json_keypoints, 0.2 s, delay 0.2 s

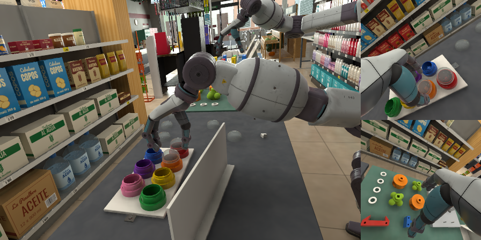R 763 59 272, 0 0 -100, 100 0 0, 119, tips 21 -14 152, 30 130 154, 6 130 155. L 609 840 87, 1 0 -100, -94 -35 -1, 67, tips 21 -14 153, 30 -103 155, 6 -101 154. Base. Camera 179 1320 402, 58 -73 -35, -80 -58 -12
{"right": {"points": [763.4, 58.7, 391.7, 693.9, 58.7, 271.7, 832.9, 58.7, 271.7], "thumb": [21.3, -13.6, 151.9], "index": [29.9, 129.6, 153.6], "middle": [5.8, 130.3, 154.5]}, "left": {"points": [608.2, 840.6, 207.0, 568.4, 825.0, 86.7, 650.1, 855.5, 87.3], "thumb": [21.0, -14.2, 153.1], "index": [29.8, -102.7, 155.0], "middle": [5.8, -100.9, 154.4]}, "base": [0.0, 0.0, 0.000]}

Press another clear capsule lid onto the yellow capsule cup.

{"right": {"points": [763.4, 58.2, 391.7, 693.9, 58.3, 271.7, 832.9, 58.2, 271.7], "thumb": [21.2, -13.5, 151.9]}, "left": {"points": [619.7, 754.2, 232.7, 571.7, 736.5, 112.7, 667.8, 771.6, 112.7], "thumb": [21.0, -6.2, 153.1], "index": [29.8, -109.0, 155.0], "middle": [5.8, -108.4, 154.4]}}
